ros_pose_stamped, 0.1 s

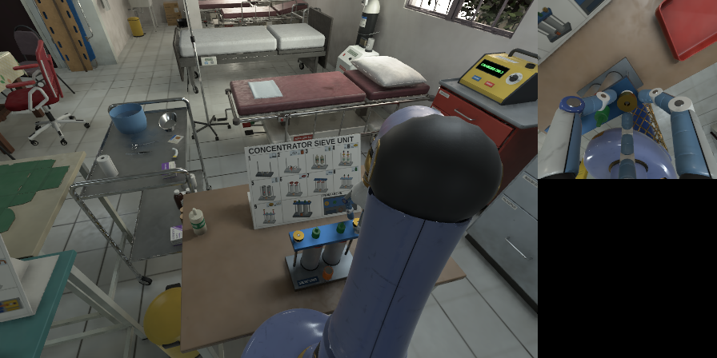R 374 -207 200, 0 0 -100, -90 -44 0, 36, tips 0 -26 146, 23 13 146, -22 13 147. Base. Camera 20 132 761, 71 -16 -69, -23 -97 0
pose: {position: {x: 0.3737, y: -0.2075, z: 0.1998}, orientation: {x: 0.848, y: -0.531, z: -0.002, w: 0.000}}
gripper: {position: 0.0359}
thumb: {thumb_x: 0.0000, thumb_y: -0.0259, thumb_z: 0.1464}
index: {index_x: 0.0225, index_y: 0.0132, index_z: 0.1461}
middle: {middle_x: -0.0224, middle_y: 0.0127, middle_z: 0.1465}
base: {forward: 0.0000, left: 0.0000, turn_left: 0.000}

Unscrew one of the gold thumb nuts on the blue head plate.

pose: {position: {x: 0.3737, y: -0.2075, z: 0.1987}, orientation: {x: 0.819, y: -0.574, z: -0.002, w: 0.001}}
gripper: {position: 0.0277}
thumb: {thumb_x: 0.0000, thumb_y: -0.0214, thumb_z: 0.1464}
index: {index_x: 0.0196, index_y: 0.0114, index_z: 0.1461}
middle: {middle_x: -0.0187, middle_y: 0.0109, middle_z: 0.1465}
base: {forward: 0.0002, left: -0.0001, turn_left: 0.000}
